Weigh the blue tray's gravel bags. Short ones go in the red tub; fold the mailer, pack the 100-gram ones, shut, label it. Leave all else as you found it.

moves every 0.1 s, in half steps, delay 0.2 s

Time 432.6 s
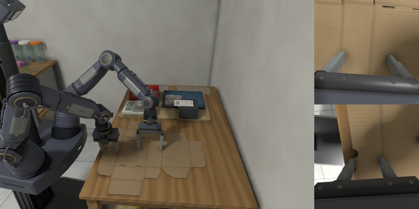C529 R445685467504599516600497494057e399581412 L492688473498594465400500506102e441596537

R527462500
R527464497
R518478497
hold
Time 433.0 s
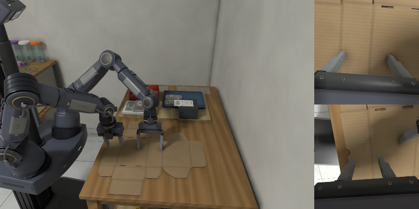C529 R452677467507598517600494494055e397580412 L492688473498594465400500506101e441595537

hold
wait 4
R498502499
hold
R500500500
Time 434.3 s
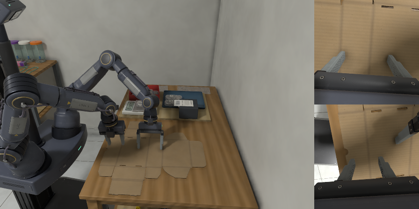C529 R453675466507598517600494494055e397580411 L492688473498594465400500506101e441595537

R451542502
R473544500500498500500
R496544499
R513528498
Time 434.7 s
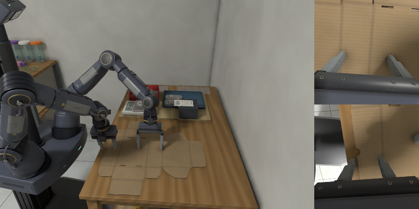C529 R442683467507598517600494494055e395578412 L492688473498594465400500506101e441595537

R523510499
R525502498
R523500499
R520500499
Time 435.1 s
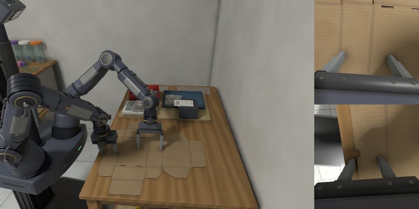C529 R444689467507598517600494495055e399581413 L492688473498594465400500506101e441595537

R520500499
hold
hold
R520496499
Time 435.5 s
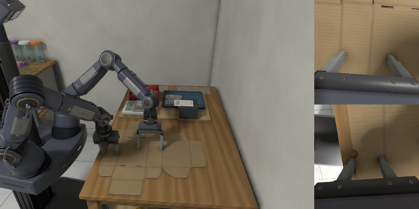C529 R444689467505598517600496495057e400582413 L492688473498594465400500506101e441596537

R520492499
R520486499
R523480499
R525474498
R530470500
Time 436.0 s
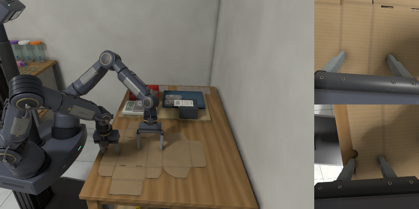C529 R445687466504599517600496495057e400581412 L492688473498594465400500506101e441596537

R533464499
R538460499
R527462500
R527464500
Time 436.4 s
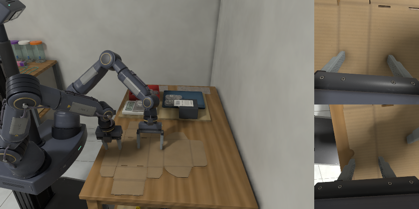C529 R450681466506598517600495495055e398581412 L492688473498594465400500507101e441596537

R520478499
hold
R500500500
hold
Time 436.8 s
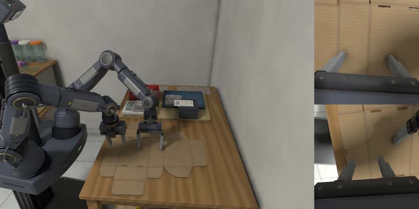C529 R454675466507598517600494495055e398580411 L492688473498594465400500507101e441595537

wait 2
R513502482502514501495 L491500498
R529504464502530501490 L492470501503500500494
R534504455502538501500 L496448510501488498500
R533502457500540500485 L500444524500476500484
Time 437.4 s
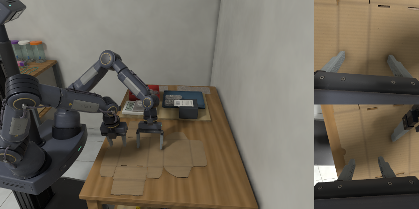C529 R457676463508598517599494488055e398581411 L492688473497594466400499507102e440595537

R531506458500538500500 L502470534502470501500
R534508458502538501493 L507490538503466503487
R534508458502538501500 L507502538503464503500
R536506457500538500495 L505502539503464503491
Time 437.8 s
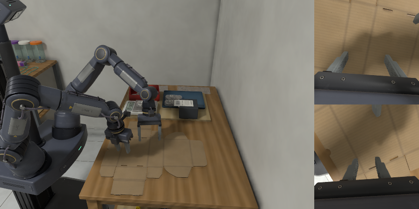C529 R464677454512598515592495460035e398581410 L492679479502595467401499489079e434589539

R533504457500536500500 L505502539503464503500
R533506457501536498495 L504502541505464504491
R533508457502538501500 L504504541505464504500
R534506458502538501495 L502504540503464503492
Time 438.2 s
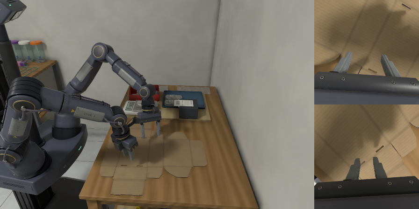C529 R472678445514598512577496437025e400582410 L494680487509595471407497463062e431586540

R534506458500538500500 L505502539503464503500
R533506457500538500495 L505502539503464503491
R533506457502538501500 L504502541503464503500
R533504457502536501495 L502502540504464501492
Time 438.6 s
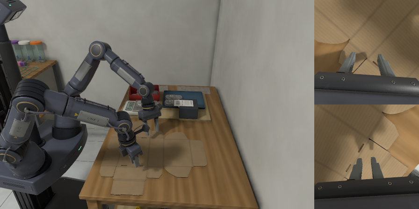C529 R479680436517598508556497417015e403584411 L495680496513596476421496439045e428584541

R533506457500536500500 L502502540506464502500
R533506457500538500497 L502504540505464504491
R533506457500538500500 L504504541503464503500
R533504457503536500495 L504502541503464503491
